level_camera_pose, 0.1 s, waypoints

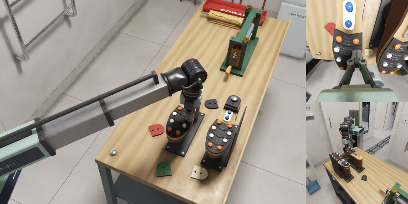R 126 1005 808, 0 100 0, 96 0 -27, 0. Base. Camera 1210, -1 75 66, 100 1 0
R532751452500600500596500473000 B500500500

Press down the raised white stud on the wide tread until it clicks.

R532750452500600500596500474000
